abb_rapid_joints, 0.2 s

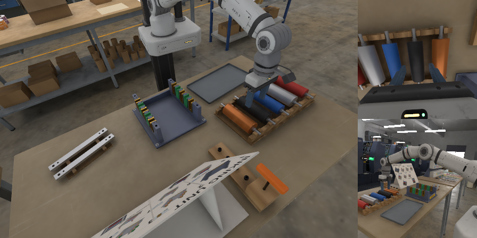R joints -10 66 45 0 69 -2, 787 128 88, 0 0 -100, 21 -98 0, 61. Torso joints 568. Base. Camera 1176 -272 552, -66 17 -73, 35 93 -9
MoveAbsJ [-10.1,65.7,45.1,-0.1,69.4,-2.3], vmax, fine, tool0;
g_MoveTo 61.1;
Set_torso [567.9];
Set_base [0.0,0.0,0.0];

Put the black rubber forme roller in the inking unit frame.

MoveAbsJ [-10.2,67.4,44.9,-0.1,67.9,-2.2], vmax, fine, tool0;
